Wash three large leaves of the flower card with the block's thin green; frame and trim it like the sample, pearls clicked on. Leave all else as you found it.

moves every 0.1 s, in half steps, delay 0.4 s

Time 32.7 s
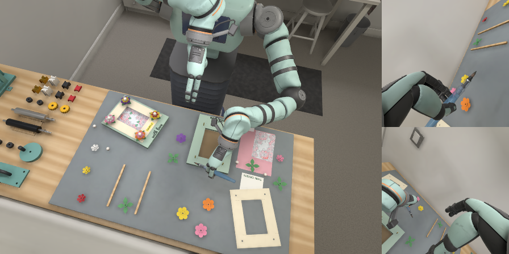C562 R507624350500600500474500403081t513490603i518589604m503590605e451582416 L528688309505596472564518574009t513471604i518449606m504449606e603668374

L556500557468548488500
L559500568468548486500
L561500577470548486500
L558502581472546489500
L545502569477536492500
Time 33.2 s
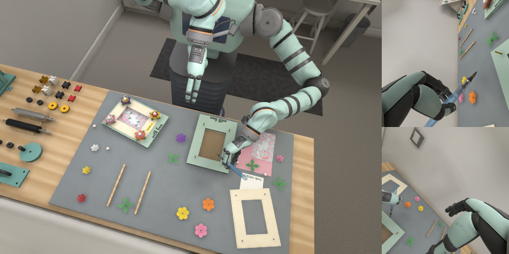C562 R507624349500600500474500403081t513490603i518589604m503590605e451583416 L543688318496582443592525530009t512471604i518449606m504449606e628663388

L530500553483526494500
L523500547489522493500
Re500502498 L526500546489520493500e514444528
L526500544487518495500e523506547
L525500549485522494500e527540558
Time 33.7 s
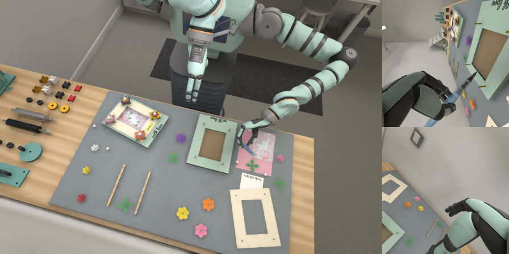C562 R507623350500600500474500403081t513490603i518589604m503590605e451583416 L556688336479567429598518488009t512471604i518449606m504449606e645643405

L530500553485524494500e525550566
L532498553483524494500e525550574
L531506551483524494500e517554570
L529532548485522494500e508566566
L523552541487518495500
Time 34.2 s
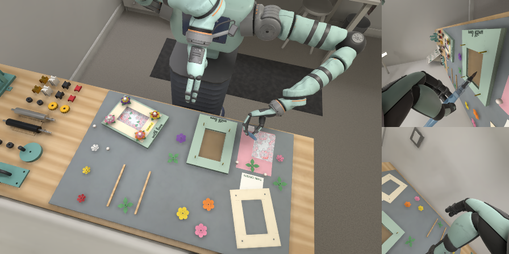C562 R507623349500600500474500403081t513490603i518589604m503590605e451583416 L564688349468560426594510467009t512471604i518449606m504449606e651642418

L511552521493510496500
L502542507
L500520502
hold
hold
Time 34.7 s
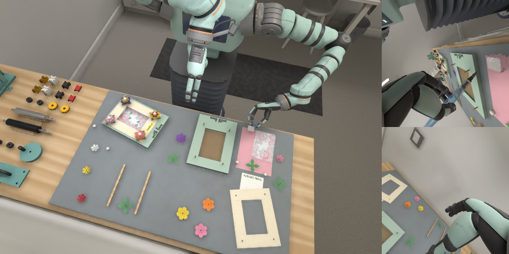C562 R507624350500600500474500403081t513490603i518589604m503590605e451583416 L571698360458552426587500451009t512471604i518449606m504449606e653658434

L498506501
L496516501502500500500
L496514499
L498508500
L500504502
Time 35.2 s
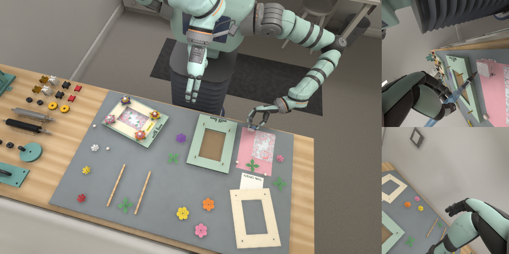C562 R507624350500600500474500403081t513490603i518589604m503590605e451583416 L571701359458552426587500450009t512471604i518449606m504449606e652661435

L500502502
hold
hold
L499494506
hold
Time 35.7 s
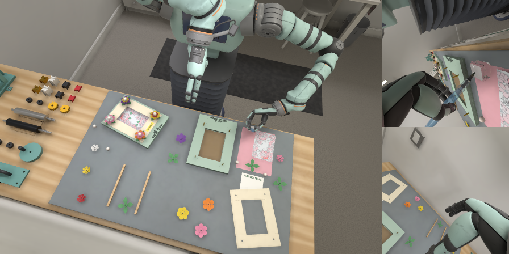C562 R507624349500600500474500403081t513490603i518589604m503590605e451583416 L570705359458553426587501450009t512471604i518449606m504449606e652664434

L500494502
L500494498
L502496499
L505496503
L502488507e504488501
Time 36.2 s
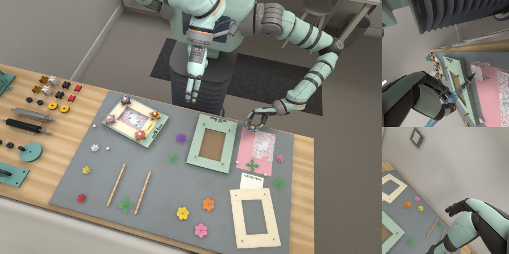C562 R507624350500600500474500403081t513490603i518589604m503590605e451583416 L570704359458553426587501450009t512471604i518449606m504449606e652663434

L499478506
L501472494
L510470476
L526480447
L540492421
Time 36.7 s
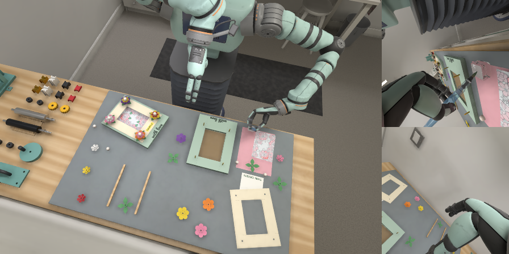C562 R507624350500600500474500403081t513490603i518589604m503590605e451583416 L571702359458553426587501450009t512471604i518449606m504449606e653661435

L544504414e482524450
L540516423e479524451
L527526451
L511530482
L502518499
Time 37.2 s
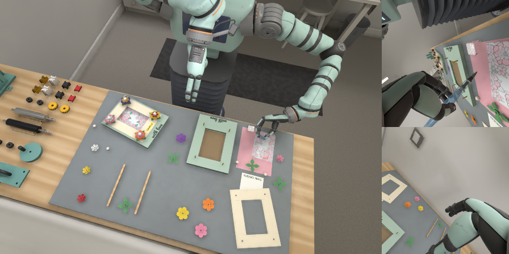C562 R507624349500600500474500403081t513490603i518589604m503590605e451583416 L579699343457553427587501450009t512471604i518449606m504449606e650664426

hold
hold
hold
L500502500
L500508500499500498500
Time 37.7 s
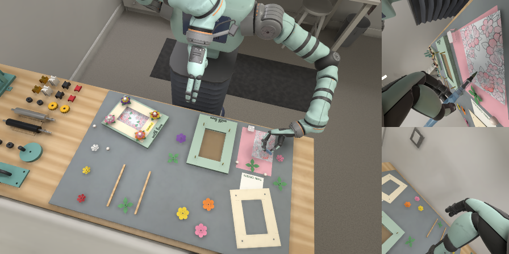C562 R507624350500600500474500403081t513490603i518589604m503590605e451582416 L583705336457553426587501450009t512471604i518449606m504449606e647669422

L500508502
L497506503
L497504503
L498502501
hold
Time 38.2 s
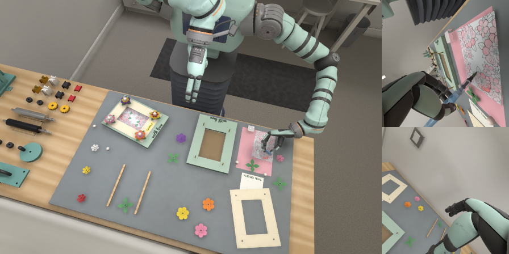C562 R507624349500600500474500403081t513490603i518589604m503590605e451583416 L584707335458553426587500450009t512471604i518449606m504449606e647670422

hold
hold
L497498503
L495500503
L497500503
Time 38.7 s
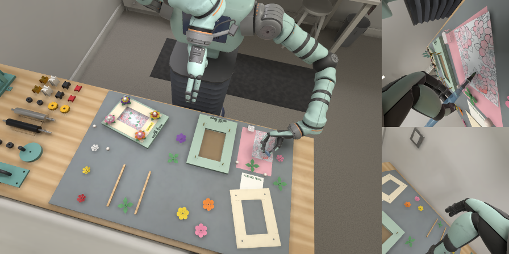C562 R507624349500600500474500403081t513490603i518589604m503590605e451583416 L583708335458553426587500450009t512471604i518449606m504449606e646671422

L500498506
L499496506
L495496503
L494496500
L494496499
L499496498
